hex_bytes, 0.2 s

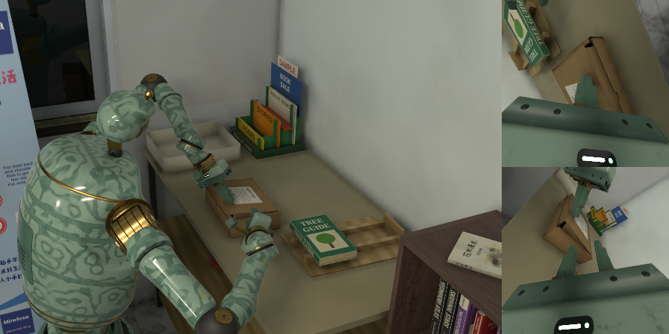R 21 962 1536, -11 15 98, 34 -92 18, 33. L -46 980 1671, 56 82 -13, -75 57 35, 0. Base. Camera 1877, 1 46 89, 100 -2 0

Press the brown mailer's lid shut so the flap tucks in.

7FE80E7E980D80383BB3A80981882280780A80FFFF800800800
